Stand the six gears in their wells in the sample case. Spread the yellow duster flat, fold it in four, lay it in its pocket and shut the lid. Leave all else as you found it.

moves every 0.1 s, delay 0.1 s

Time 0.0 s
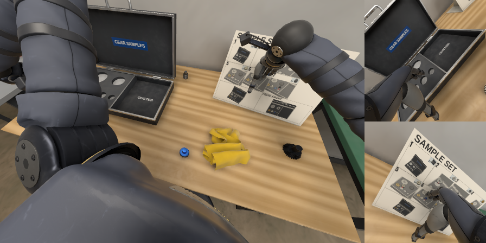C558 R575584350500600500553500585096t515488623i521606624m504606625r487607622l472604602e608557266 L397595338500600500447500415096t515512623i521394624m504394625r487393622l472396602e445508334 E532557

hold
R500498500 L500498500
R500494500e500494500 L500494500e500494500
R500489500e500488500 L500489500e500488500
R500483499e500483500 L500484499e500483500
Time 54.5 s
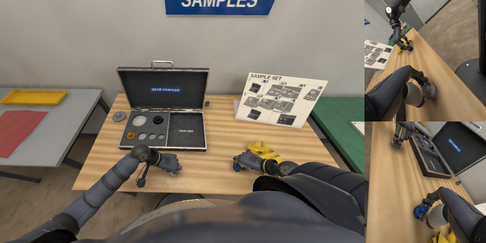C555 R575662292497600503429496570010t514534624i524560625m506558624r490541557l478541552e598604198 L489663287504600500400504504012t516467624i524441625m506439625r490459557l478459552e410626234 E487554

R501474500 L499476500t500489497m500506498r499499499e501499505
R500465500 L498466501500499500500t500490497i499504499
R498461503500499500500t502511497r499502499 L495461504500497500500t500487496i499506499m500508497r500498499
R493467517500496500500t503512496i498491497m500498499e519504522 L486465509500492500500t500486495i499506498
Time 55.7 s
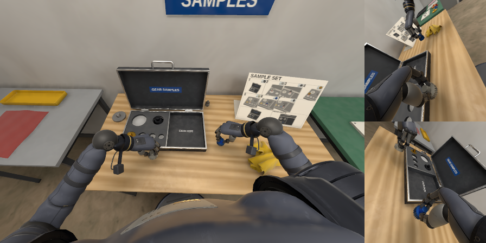C555 R546636319497600502417497556010t514534624i524560626m506558624r490543556l478542551e610615245 L462641303504600501411504454012t515467624i524441625m506439625r490457556l478458551e398619231 E487554

R450489517500502501500i499492497m500499499e470520545 L469499519501483500500t500488496
R449492515500503501500e463521541 L469499518501483501500t500489497m500507497
R449494514500504501500e458519536 L469499518500482501500t500490497i499504498
R448496513501506501500t502513496i498491497m499497499e455517531 L469498518500482500500t500491497m500506497
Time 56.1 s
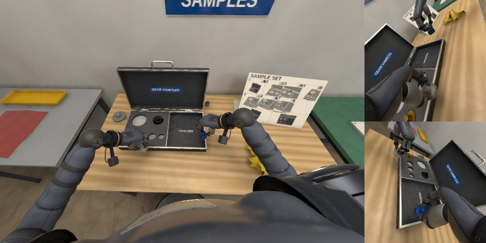C555 R523633326497600502420497559010t514534624i524559625m506558624r490543556l478542551e595624264 L449640311503600502426504432012t515467624i524441625m506439625r490457556l478458551e396617227 E487554

R448498512501506500500t503515495i498489496m499496498e452514526 L469498519500483500500i499503499
R448501511500507500500 L469499519500483500500t500490497
R448503510500508500500t503515495m500496499 L469498519501482501500t501486496i499505499m500507497
R448505508501508501500 L470499518500482501500t501485495i498506498m500508496e503503502
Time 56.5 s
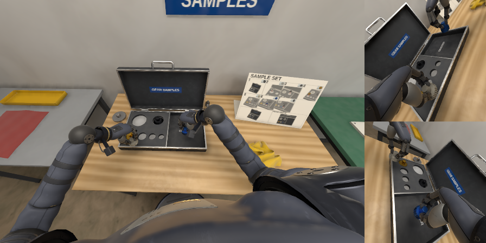C555 R503633330497600502426497567009t514534623i525559625m505557623r490543556l478542551e578628272 L436640318503600503444504417012t515467624i524441625m506439625r490457556l478458551e395617227 E487554

R448505507501507501500e465499520 L470498519500483500500e504503505
R448507506500508500500e476491529 L471498518500484500500t501487496m499508497
R449510506500508500500t503513496m500497499e478487532 L473499517500484501500i499505498
R449512505501508501500e475487528 L479499513500487501500
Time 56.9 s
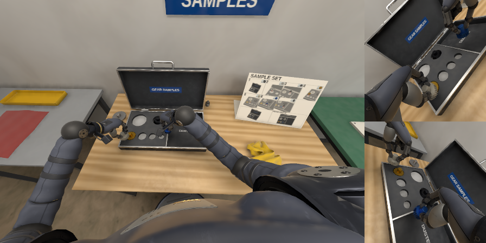C555 R477637334498600502435497576009t514534623i525559625m506557624r490543556l478542551e559626285 L422639327501600503470503405012t515467624i523441625m506439625r490457556l478458551e396617230 E487554

R450513504501509501500t503511497i497490497m500498499e467491515 L485498509501491500500
R458520502500508501500e466497501 L492499505
R468526500500506501500t503510497m500499499
R483526501t503509497i498492497m500499500 L500500499500500501500
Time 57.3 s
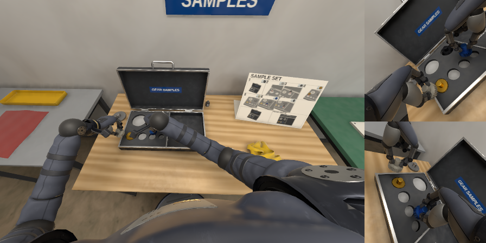C555 R459645335498600503444496583010t514534624i524559626m506557624r490543556l478542551e546624288 L418639330501600504478504403012t515467624i523441625m506439625r490457556l478458551e397618231 E487554

R496523501t502508498i499492497m501500500
R502515500
hold
R500501499
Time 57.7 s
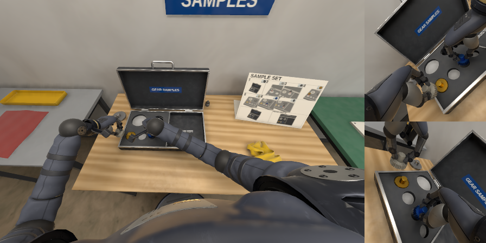C555 R457651335498600503445496583010t514533624i524559625m506558624r490543556l478542551e545625286 L417639330501600504478504402012t515467624i523441625m506439625r490457556l478458551e396618231 E487554

hold
R500500500 Lt500486496i499506498
Rt502507498
hold
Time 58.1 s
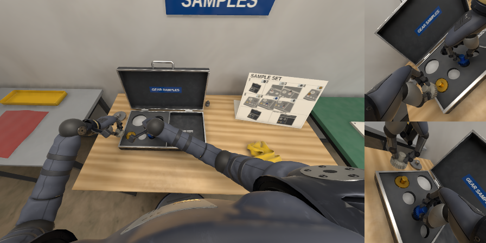C555 R457652335497600503445496583010t514533624i525559625m507558624r490543556l478542551e545625286 L417639330501600504478504402012t515467624i523441625m506439625r490457556l478458551e397618231 E487554

hold
Lt500488496i499505498
R500500500 Lt500489497m500507497
Lt500490497i499504499
Rt503508498
